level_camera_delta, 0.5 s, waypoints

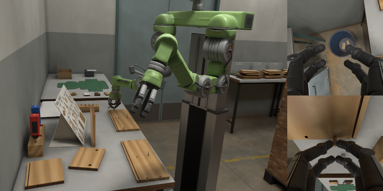R -206 653 1930, -11 91 40, -96 1 -29, 5, tips 18 -11 146, 18 10 145, -18 7 145, -18 -8 145. L -1 291 810, -34 87 -36, -13 34 93, 40, tips 18 28 147, 18 -28 147, -18 -27 147, -18 28 147. Base. Camera 704, 2 28 96, 100 -6 0

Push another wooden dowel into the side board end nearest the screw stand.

R500501500500500500506t500497501i500503500m500503500r500497500 L500500500 B500500500
